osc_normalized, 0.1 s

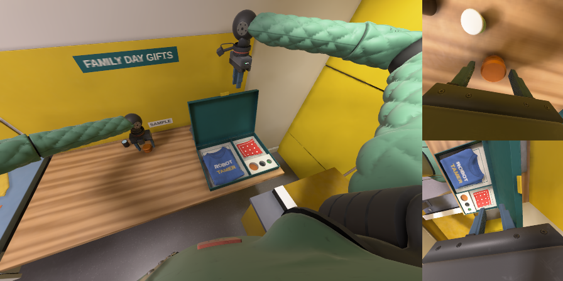R 703 -334 411, 0 0 -100, 100 1 0, 30. L 793 187 32, 0 0 -100, 1 -100 0, 75. Base. Head -18 48. Camera 140 -26 724, 63 -21 -75, -31 -95 0

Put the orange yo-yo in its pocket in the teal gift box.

[0.000, 0.000, 0.000, 0.000, 0.000, 0.000, 0.45, -0.003, 0.000, -0.001, 0.000, 0.000, 0.000, -0.24, 0.000, 0.000, 0.000, 0.000, 0.000]
